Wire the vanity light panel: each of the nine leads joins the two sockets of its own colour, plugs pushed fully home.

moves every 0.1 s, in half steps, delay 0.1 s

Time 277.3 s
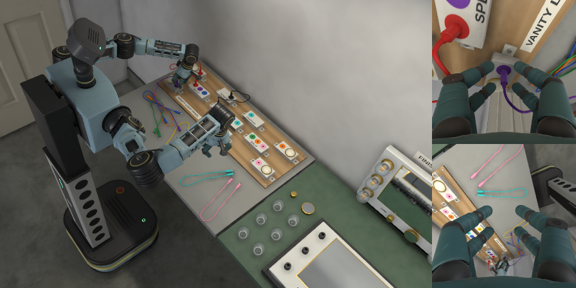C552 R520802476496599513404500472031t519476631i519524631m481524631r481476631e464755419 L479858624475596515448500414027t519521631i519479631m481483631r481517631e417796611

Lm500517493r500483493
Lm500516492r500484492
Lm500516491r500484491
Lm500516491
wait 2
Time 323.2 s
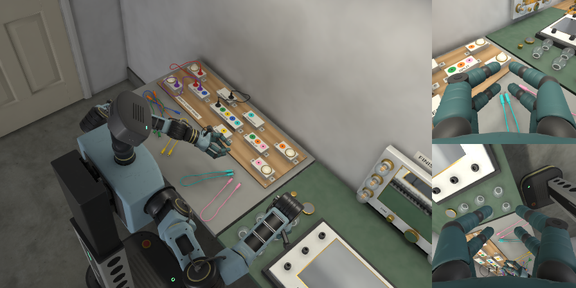C552 R566802394496599513404500472031t519476631i519524631m481524631r481476631e511756337 L533836502592538495495500400012t519515631i519487630m481487630r481514630e416826540

L492590500502474486500e467570426
L492588500502474486500e467568416
L490580500502476486500e471560416
L492570498502478488500e475550420
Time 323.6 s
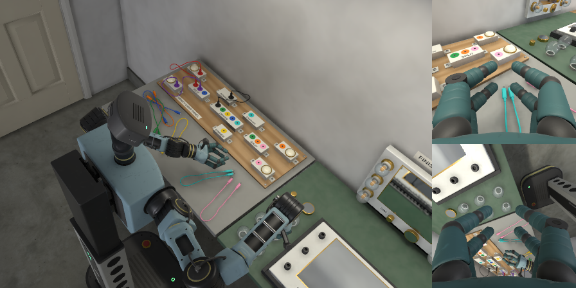C552 R566802394496599513404500472031t519476631i519524631m481524631r481476631e511756337 L532853503595530511512500401019t519518631i519483631m481483631r481518631e409841524

L492552498502484492500
L494536498502490494500
L496518500
hold
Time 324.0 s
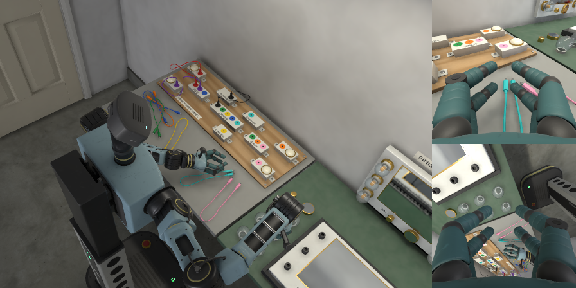C552 R566802394496599513404500472031t519476631i519524631m481524631r481476631e511756337 L532860502595526518519500402019t519518631i519483631m481483631r481518631e407845517

L498500502500498500500
L498500500
hold
L498500500
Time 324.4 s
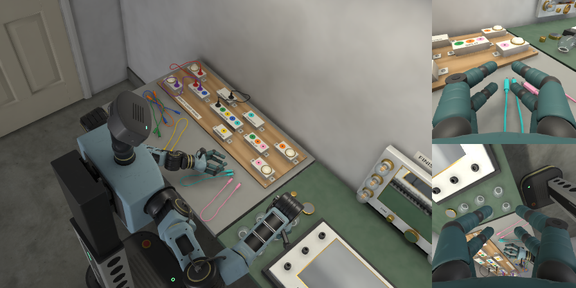C552 R566802394496599513404500472031t519476631i519524631m481524631r481476631e511756337 L532860503595526519520500402019t519518631i519483631m481483631r481518631e406846515

L504504502500502500500
L512512506
L522520508500504500500
L528524510
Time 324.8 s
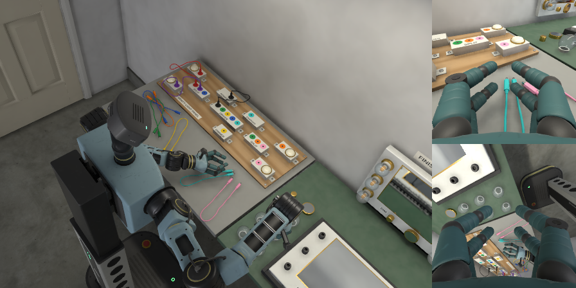C552 R566802394496599513404500472031t519476631i519524631m481524631r481476631e511756337 L533862503595526518519500402019t519518631i519483631m481483631r481518631e407846515

L528526510500504500500e520510480
L522526508
L512522506
L504516502500502500500
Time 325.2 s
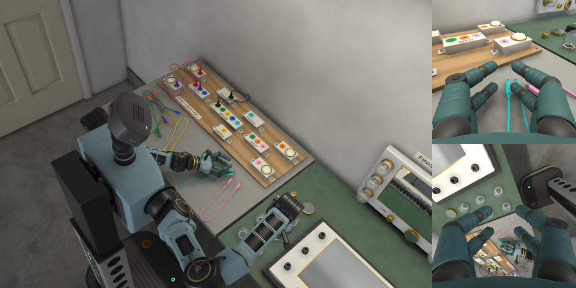C552 R566802394496599513404500472031t519476631i519524631m481524631r481476631e511756337 L538867505595526516517500401019t519518631i519483631m481483631r481518631e411848512

L500508502
hold
hold
hold
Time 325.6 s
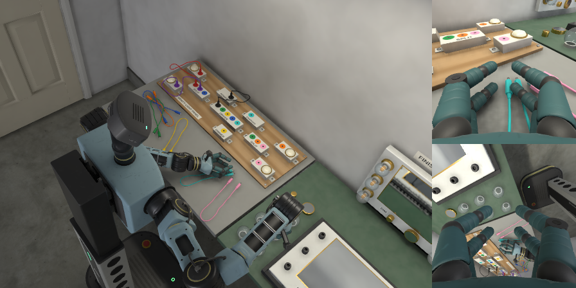C552 R566802394496599513404500472031t519476631i519524631m481524631r481476631e511756337 L539868505595526516516500401019t519518631i519483631m481483631r481518631e411848512

hold
L498500496
hold
L498500498
L498502506
L496502510
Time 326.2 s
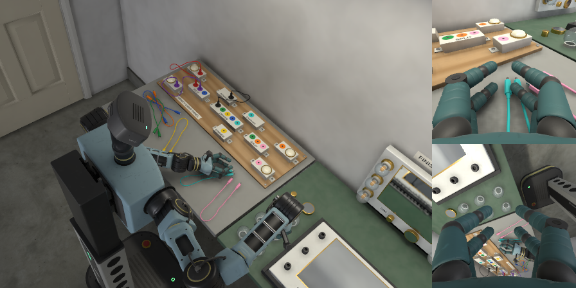C552 R566802394496599513404500472031t519476631i519524631m481524631r481476631e511756337 L539868504595526516516500401019t519518631i519483631m481483631r481518631e412848511

L498502504
L498502496
L500502488
L498504492
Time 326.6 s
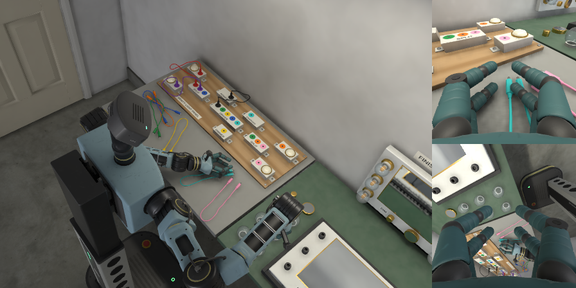C552 R566802394496599513404500472031t519476631i519524631m481524631r481476631e511756337 L539869505595526516516500401019t519518631i519483631m481483631r481518631e411848511

L498504500
L496506508
L496506510r500503501
L496506506
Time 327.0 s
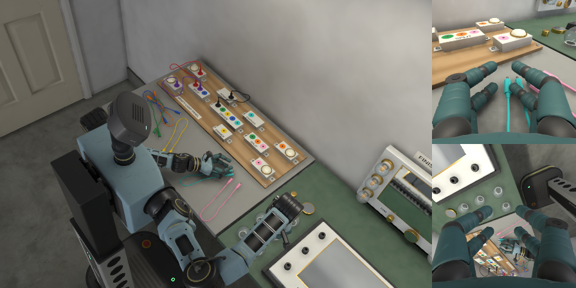C552 R566802394496599513404500472031t519476631i519524631m481524631r481476631e511756337 L539869505595526516516500401019t519518631i519483631m481483631r481517631e411848511

L498506498
L500506492
L500504488
L500502488
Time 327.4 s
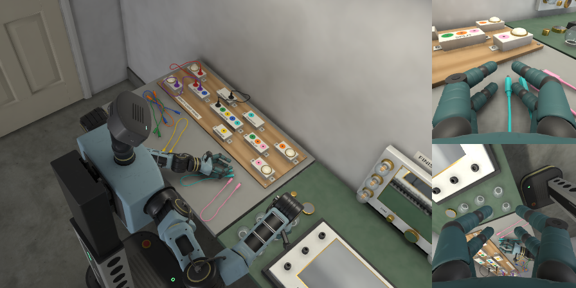C552 R566802394496599513404500472031t519476631i519524631m481524631r481476631e511756337 L539870504595526516516500401019t519518631i519483631m481483631r481519631e412848510

L498500492
L496500502
L496502510r500499500
L496502510
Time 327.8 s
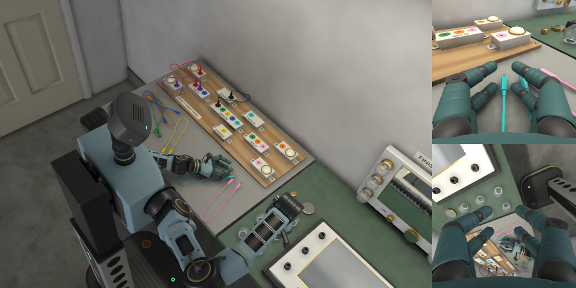C552 R566802394496599513404500472031t519476631i519524631m481524631r481476631e511756337 L539870503595526516516500401019t519518631i519483631m481483631r481519631e412849509

L498500502
L498500496
L498500494
hold
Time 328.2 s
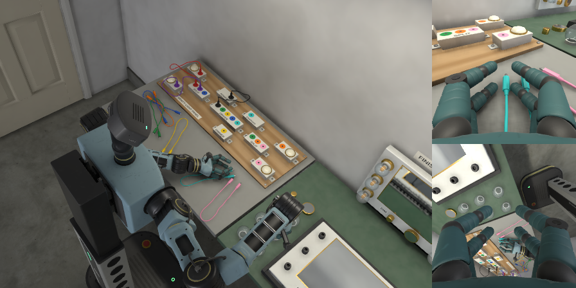C552 R566802394496599513404500472031t519476631i519524631m481524631r481476631e511756337 L539871504595526516516500401019t519518631i519483631m481483631r481518631e411849509

hold
hold
hold
L498498500
